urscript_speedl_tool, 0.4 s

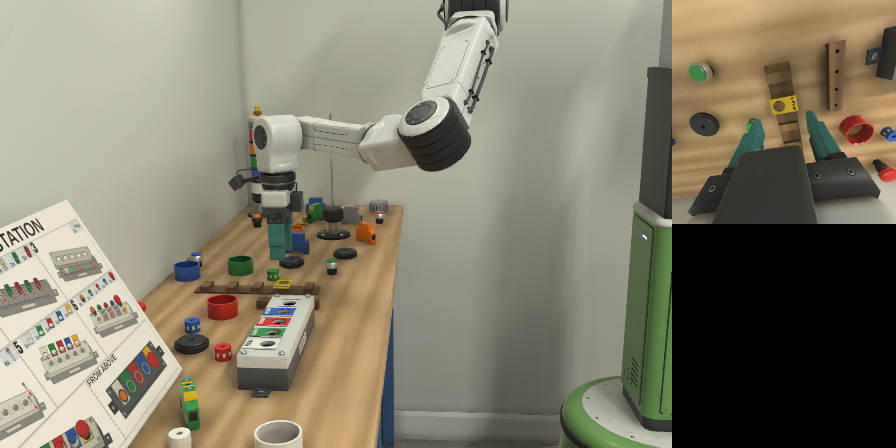R -118 373 1352, 0 100 -1, -12 -1 -99, 61. Base. Camera 459, -1 23 97, 100 3 0

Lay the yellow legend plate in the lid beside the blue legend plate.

speedl(in_tool([0.001, 0.000, 0.017, 0.00, 0.00, 0.00]), a=5)
rq_move(91)
set_base([0.000, 0.000, 0.000])
